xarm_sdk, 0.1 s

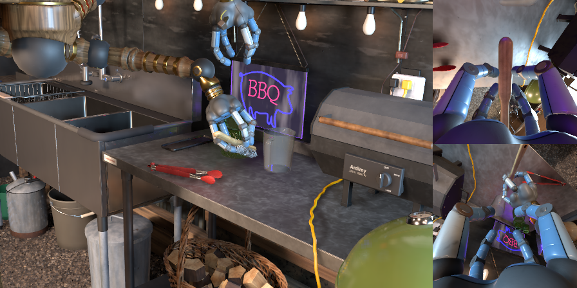R 708 -272 446, 35 6 -93, 20 97 13, 66, tips 0 -43 179, 42 0 179, 0 42 179, -42 0 179. L 737 -272 149, 13 -57 -81, 94 -19 28, 41, tips 0 33 176, 29 -1 175, 1 -27 175, -29 1 175. Camera -433 -1380 637, 66 69 -29, 73 -68 3
right.set_servo_cartesian([707.5, -271.7, 446.1, 171.9, 19.3, 165.8])
right.set_gripper_position(285)
right.move_thumb(0.0, -42.7, 179.2)
right.move_index(42.4, 0.0, 178.7)
right.move_middle(0.0, 42.5, 178.7)
right.move_ring(-42.5, 0.0, 178.8)
left.set_servo_cartesian([737.0, -272.3, 148.9, 161.2, 30.6, 68.8])
left.set_gripper_position(178)
left.move_thumb(0.0, 33.1, 176.1)
left.move_index(28.8, -0.6, 175.4)
left.move_middle(1.0, -27.3, 174.6)
left.move_ring(-28.8, 0.7, 175.3)

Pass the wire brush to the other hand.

right.set_servo_cartesian([710.3, -254.4, 445.2, 171.8, 19.3, 165.8])
right.move_thumb(0.0, -42.6, 179.3)
right.move_index(42.4, 0.0, 179.0)
right.move_middle(0.0, 42.4, 179.0)
right.move_ring(-42.4, 0.0, 179.0)
left.set_servo_cartesian([736.3, -261.1, 155.9, 164.4, 36.5, 76.8])
left.set_gripper_position(114)
left.move_thumb(0.0, 25.4, 172.8)
left.move_index(17.8, 7.1, 169.4)
left.move_middle(-3.9, -19.4, 171.5)
left.move_ring(-17.9, -3.2, 170.3)
